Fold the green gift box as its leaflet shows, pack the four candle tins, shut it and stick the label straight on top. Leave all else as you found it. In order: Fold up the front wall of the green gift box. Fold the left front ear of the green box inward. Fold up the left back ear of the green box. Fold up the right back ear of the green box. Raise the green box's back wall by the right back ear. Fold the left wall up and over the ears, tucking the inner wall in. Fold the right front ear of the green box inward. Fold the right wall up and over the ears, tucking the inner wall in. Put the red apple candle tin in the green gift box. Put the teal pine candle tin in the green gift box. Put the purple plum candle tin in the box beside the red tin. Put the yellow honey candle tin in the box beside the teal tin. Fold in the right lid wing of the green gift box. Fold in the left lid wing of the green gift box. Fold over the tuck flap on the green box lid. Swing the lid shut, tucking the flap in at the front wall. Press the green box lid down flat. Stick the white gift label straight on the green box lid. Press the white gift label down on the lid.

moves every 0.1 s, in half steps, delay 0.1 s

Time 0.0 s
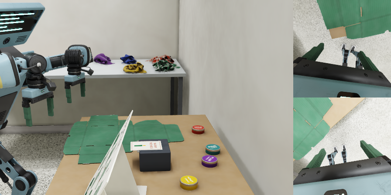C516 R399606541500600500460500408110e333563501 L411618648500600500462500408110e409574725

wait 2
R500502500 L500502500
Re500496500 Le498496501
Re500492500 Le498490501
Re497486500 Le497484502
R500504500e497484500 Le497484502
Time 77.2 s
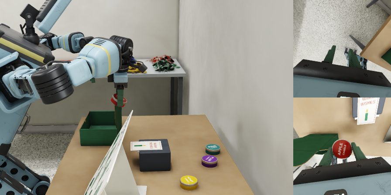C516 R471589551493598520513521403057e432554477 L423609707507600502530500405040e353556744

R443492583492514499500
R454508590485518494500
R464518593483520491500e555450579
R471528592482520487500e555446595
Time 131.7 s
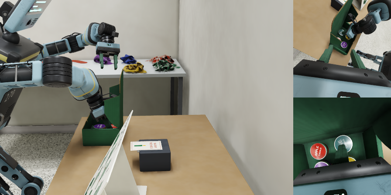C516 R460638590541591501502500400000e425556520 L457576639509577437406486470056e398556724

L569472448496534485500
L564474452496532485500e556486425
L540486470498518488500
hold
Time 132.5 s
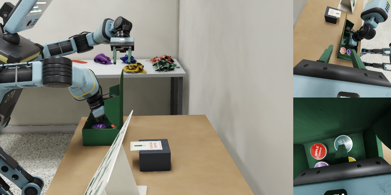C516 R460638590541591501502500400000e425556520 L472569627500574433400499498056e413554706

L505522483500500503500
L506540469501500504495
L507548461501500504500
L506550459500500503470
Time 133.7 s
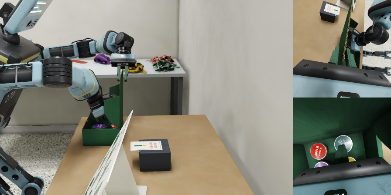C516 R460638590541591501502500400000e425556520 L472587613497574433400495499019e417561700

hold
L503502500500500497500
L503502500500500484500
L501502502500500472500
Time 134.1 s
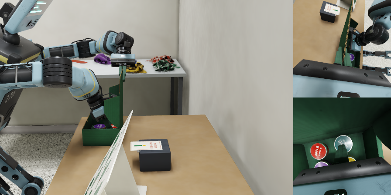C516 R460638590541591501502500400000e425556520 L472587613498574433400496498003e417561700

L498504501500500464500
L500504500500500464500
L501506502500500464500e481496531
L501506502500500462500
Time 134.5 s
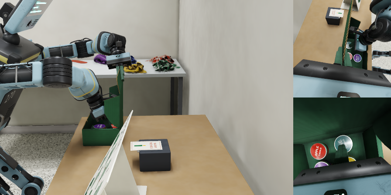C516 R460638590541591501502500400000e425556520 L472587613513573433401517499003e413562707

L501506502500498462500
L503508500500498462500
L503508500501500463500
L503508500500500464500
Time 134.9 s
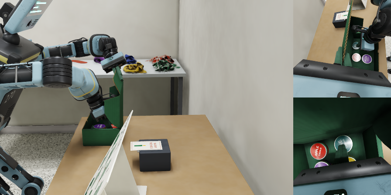C516 R460638590541591501502500400000e425556520 L471587613535566434411546499003e409562713

L504508502500500464500
L503510500499500463500
L504510502499500463500
L503510500500500464500
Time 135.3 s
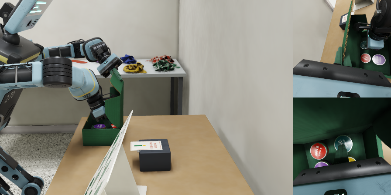C516 R460638590541591501502500400000e425556520 L470587613552555434427568499003e406565717

L506510501500500464500e489532512
L506510501499500463500e489538509
L504510499500502464500
L504508499500502464500
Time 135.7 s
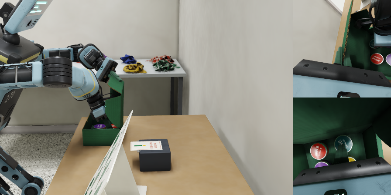C516 R460638590541591501502500400000e425556520 L470588613565538435449586499003e403571720

L506508501500502464500
L506508501500502464500
L507508499499502463500
L507506499499502463500
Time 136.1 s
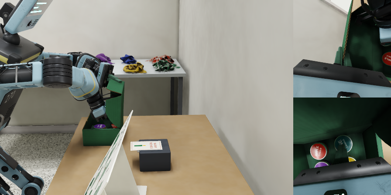C516 R460638590541591501502500400000e425556520 L470590613573520435473596500003e401583720

L507506499500502464500
L507504499499502467500
R500516497 L506502501498502478500
L503500500
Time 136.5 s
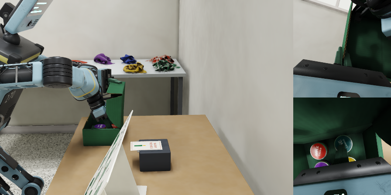C516 R460638590541591501502500400000e425556520 L470591613576503435497600500003e396597719

L503500500
L503500500498500501512
L496496501498500514500
R498510497 L490496500500500528522
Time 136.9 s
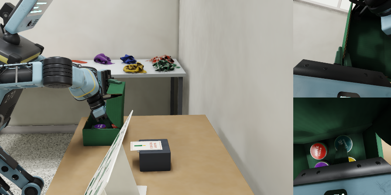C516 R460638590541591501502500400000e425556520 L470591613576498435502600500008e396598719

R478482492499500508500e495478491 L486498501500498536500
R456450486500502516500e488458479 L483494501501498537506e508466507
R447424488501502517500e483450472 L472480500501496537500e518430506
R443426486501500520511 L462470497503494536505
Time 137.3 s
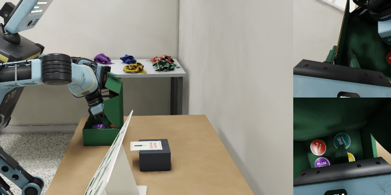C516 R456633589536593501501500400000e423552518 L468589614575516436478598500035e398589720

R453436466503498520500 L460460498505492535500
R462454443508498517523 L459462497506492536504
R475474423511498514500 L461462495506492536500
R483488411513498513519e448508396 L461462495506492536504
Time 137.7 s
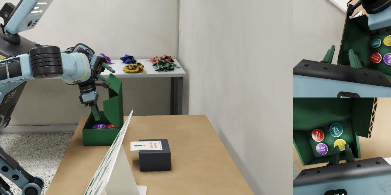C516 R445620581523597504502503400025e418545506 L459581613571537441453588499044e403572720

R488494410514498512500e440512399 L473470496507490535500
R489494412516496510519e434520404 L488478494512488534500
R489494409513496510500e429524411 L499484493516486530500
R490494416513498510500e432522427 L509488493518486529505
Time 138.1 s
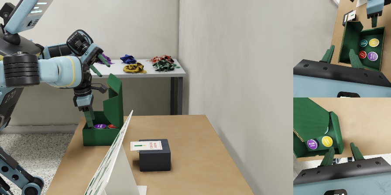C516 R442617562515598515503515401058e405548483 L454574612563558448432573499048e407559715

R493498449 L512490493518486529500
R498498484 L511488494518486529503
R500498500 L512488496518486529500
L511490494516486526500
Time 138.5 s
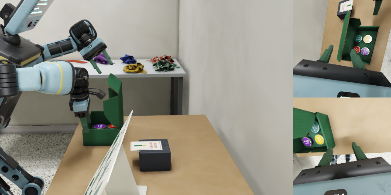C516 R441617550510597521504521402060e396551473 L455571610552577464417556500056e413550704

L505492496510492515500
L502498499
hold
hold
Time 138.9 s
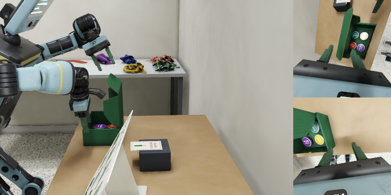C516 R441617550510597521504520402060e396551473 L457570609544586473411545499056e416545696

L500500500
hold
hold
L497498500
hold
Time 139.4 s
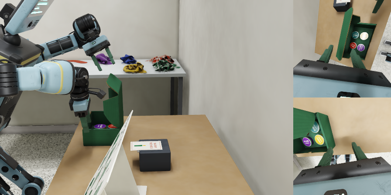C516 R441617550510597521504520402060e396551473 L457570610544586473411545499056e416545696

hold
hold
R537502496502500503505 L523510487509496508500e511486466
R576504493502500506510 L546518474518492519503
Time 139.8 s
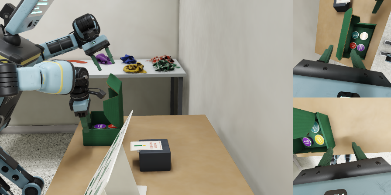C516 R441617550510597521504520402060e396551473 L456569610544586473411545499056e416545696

R595506491502500509500 L555522466520492522500
R595506491502498509505 L554522468521492519500
R592502493502498506500 L550518470521492519500
R592502493502500506505 L543518471519492521500
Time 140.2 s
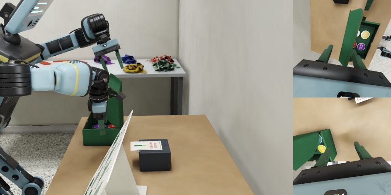C516 R457617549505597522503522403075e404553481 L466573604533593486406533499059e421542679

R593504492502500506500e547512560 L517532476515494522500
R586504493501500504500e544510562 L485544484509498521500
R552502497501500502500 L458542495503498520500
R517500499 L442532500501498520500
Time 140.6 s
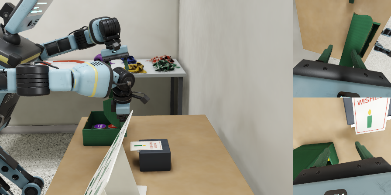C516 R479618547499597524502524403080e414556493 L470581598515599500401515498059e423544663

L436530500500500516500
L438534499500500510500e501512527
L440538499500500503500e501510527
L443540499500500497500
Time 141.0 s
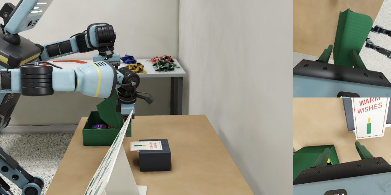C516 R481618547499597525502525403080e415557495 L457588598504600500400504497059e424548667

L447544501499500493500
L452544500501500489500
L462540500502500486500
L469534499500500484500
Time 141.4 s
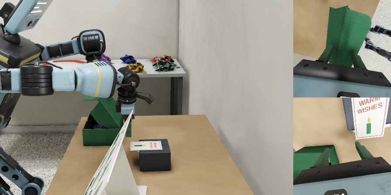C516 R481618547499597525502525403080e415557495 L446597598510600500400510497059e424551673

L477528500501500482500
L483524501501502482500
L490514500
hold
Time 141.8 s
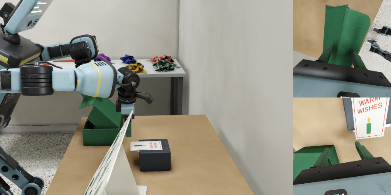C516 R481618547499597525502525403080e415557495 L440603598523597500403523498059e424553675

hold
R501512543499500506500
R500524587500500510500
R499530605499500511500
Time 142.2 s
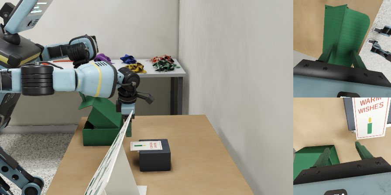C516 R481619550498597525502525403080e416557497 L439604597524597501403524498059e424553675

R498528604499500511500e532514582
R497528602500500510500e531516588
R497530599500500510500e527522591
R494534599499500508500e517526589
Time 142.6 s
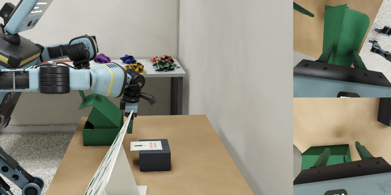C516 R481625573490597524500524403080e424561515 L440604598523597500403523498059e424553675

R489534593e511524575 L500502500500500497500
R476530570e504516537 L497514500500500490500
R465526540e501506504 L497528500501500482500
R477512519 L500534500501500476500
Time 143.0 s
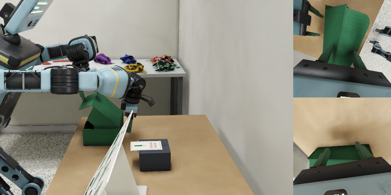C516 R478632593486596523499523403080e427566531 L439605598527596500404527498059e424553675

L503536500500500477500
R500500500501500502500 L508536501501500482500
L513534500502500486500
L516528500501500492500
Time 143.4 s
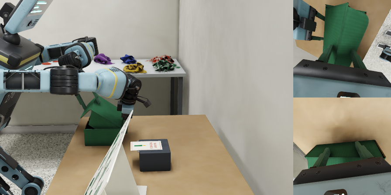C516 R475634595486596524499524403080e427566530 L440612598542591501409542498060e425555674

L516522500e501508502
L518520501e500502500
L521518501500500503500e500506500
L516518500499498506500
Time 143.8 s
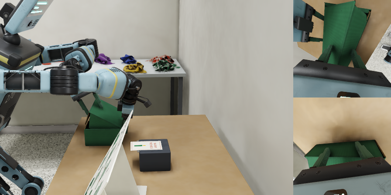C516 R475634595486596524499524403080e427566530 L443617598545590501410545499060e425557673

L507520499499498508500
L503522500499500511500
L500524500499500511500
L500520500
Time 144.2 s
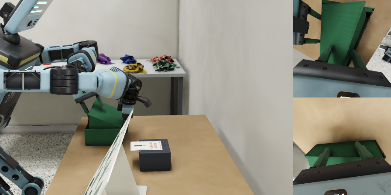C516 R475634595486596524499524403080e427566530 L444621598539592501408539498061e425560674

L503510500500500503500
R497502500 L504504499500500503500
hold
hold
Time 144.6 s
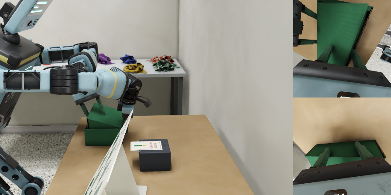C516 R475634595486596524499524403080e427566530 L443623598536593501407536498060e425561674

R520482464
R538464426500500500500 L503504500500500503512
R537460405499502496500 L497506500500500510500
R520466400499500493500e483472424 L492508499501500520517
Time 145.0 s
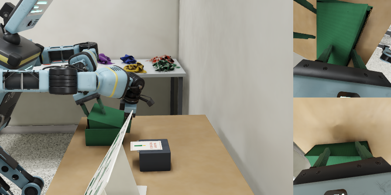C516 R479630587486596524499524403080e426565526 L444623598536593501407536498061e425562674

R508468397501500492500e475470410 L490508500499500524500
R499470396500500490497e472476410 L487510500499500524500
R494470395498500488497e462476407 L489514499500500526500
R486470399498500488500e456478410 L492514499499500524500
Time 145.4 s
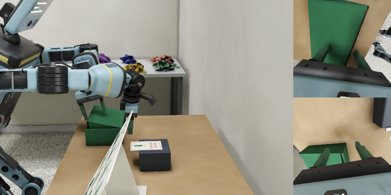C516 R481623565493597524500524403080e422559508 L442625598521598500402521498079e425564674

R467470406494500489494e450472412 L493512498501500520500
R444474417490500490484 L494512499500500516503
R427474428487500493500 L497512500499500508500
R416474436484500492489 L501512502
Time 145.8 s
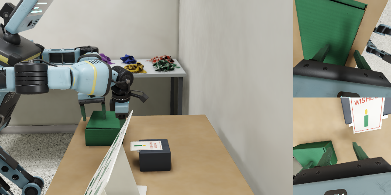C516 R476617546500598521502521402065e410554488 L441627598508600501400508498079e425567674

R411476443482500494500e428476432 L500512500
R411476443482502494490e430482441 L500510500
R411476443483502495500e428492445
R416480446483500495500e430500451 L500506500
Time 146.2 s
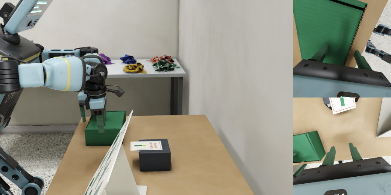C516 R458611532507599509503509400044e395549473 L441629597506600500400506498081e425568674

R450488466490500497500e458502472 L500488503
R484496487e485500491 L501466504500498503495
R500500500e501498502 L505450522498488501500
R501500502498500501500e501496502 L505448545498476501494
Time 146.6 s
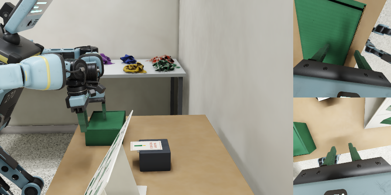C516 R444608523511599501502501400040e385549466 L441625598506600500400506497077e425566674

L509452559499468498500
L508458565499466498495
R500500500 L508464565499464498500e480476562
L508464565497464500494e480476555
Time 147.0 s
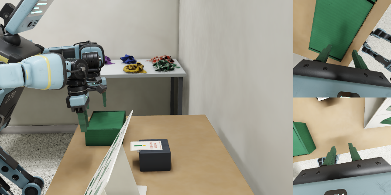C516 R444608523511599500502500400040e385549466 L442616608506600500402506479066e423561685

L508464565497464500500e476480557
L509468562500466500500
L507478538500480500500
R500502500
